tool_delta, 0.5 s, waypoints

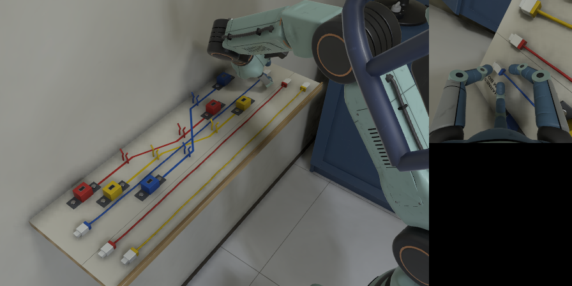R 132 699 980, 42 72 55, -43 69 -57, 34, tips 0 -25 147, 22 13 147, -22 13 147. Base. Camera 728, 0 70 71, 100 0 0

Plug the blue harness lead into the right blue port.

R498513514497500500466t500523490i473484485m527484485 B500500500
